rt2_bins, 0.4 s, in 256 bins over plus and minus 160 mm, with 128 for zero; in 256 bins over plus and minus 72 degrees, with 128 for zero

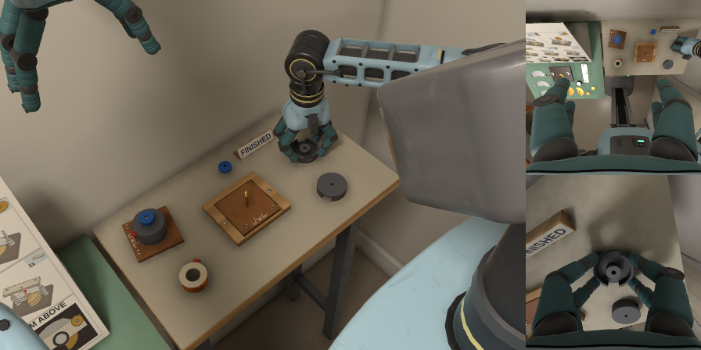R 533 -267 18, 0 0 -100, -42 -91 0, 37, tips 19 -26 130, 19 27 131, -19 27 131, -19 -26 131. L 485 85 446, 0 0 -100, 0 -100 0, 112, tips 19 66 131, 19 -66 131, -19 -66 131, -19 66 131. Base. Camera 46 187 765, 51 -36 -78, -62 -78 -4

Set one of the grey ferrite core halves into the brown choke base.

0 127 134 157 128 128 130 205 128 128 128 128 128 128 128 128 128 128 128 128 128 128 128 128 128 128 0 128 128 128 128 128 128 128 128 128 128 128 128 128 128 128
